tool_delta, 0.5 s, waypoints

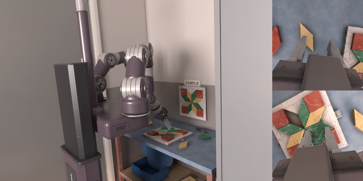R 159 445 1242, 45 87 18, 39 -1 -92, 37. L 69 465 1490, 42 86 28, 57 -1 -82, 56. Base. Camera 527, -1 16 99, 100 8 0

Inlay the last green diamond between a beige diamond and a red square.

R472443509514499475463 L501469517511499482500 B500500500
